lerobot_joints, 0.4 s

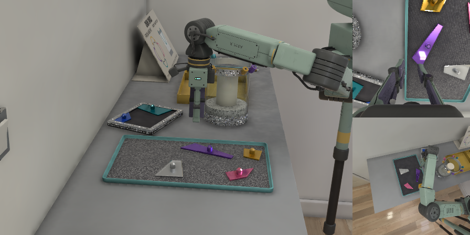R joints -62 110 78 103 68 97 -31, 693 50 103, 1 0 -100, 25 97 0, 31. Torso joints 603. Base. Camera 1052 1534 661, -18 -92 -35, -98 19 2
{"j1.pos": -61.5, "j2.pos": 109.9, "j3.pos": 77.6, "j4.pos": 102.8, "j5.pos": 67.8, "j6.pos": 96.5, "j7.pos": -30.6, "grip.pos": 26, "t1.pos": 602.8, "forward.pos": 0.0, "left.pos": 0.0, "turn_left.pos": 0.0}

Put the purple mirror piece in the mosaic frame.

{"j1.pos": -71.1, "j2.pos": 106.5, "j3.pos": 78.4, "j4.pos": 107.8, "j5.pos": 70.7, "j6.pos": 95.6, "j7.pos": -25.1, "grip.pos": 26, "t1.pos": 602.8, "forward.pos": 0.1, "left.pos": -0.1, "turn_left.pos": 0.0}
